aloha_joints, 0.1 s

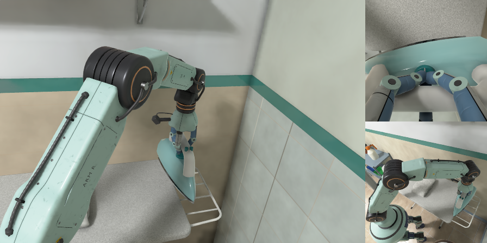R joints -1 31 75 1 67 -12, 571 14 1047, -1 2 -100, 98 22 0, 0, tips 0 -6 145, 3 3 145, -7 3 144. Torso joints 285. Camera -178 -323 1614, 79 36 -49, 46 -88 10
[-0.018, 0.544, 1.307, 0.014, 1.169, -0.205, 0.00, 0.000, -0.006, 0.145, 0.003, 0.003, 0.145, -0.007, 0.003, 0.144, 0.285]

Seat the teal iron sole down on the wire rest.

[0.030, 0.639, 1.166, 0.012, 1.209, -0.250, 0.28, 0.000, 0.022, 0.125, -0.028, -0.016, 0.113, 0.026, -0.015, 0.114, 0.285]
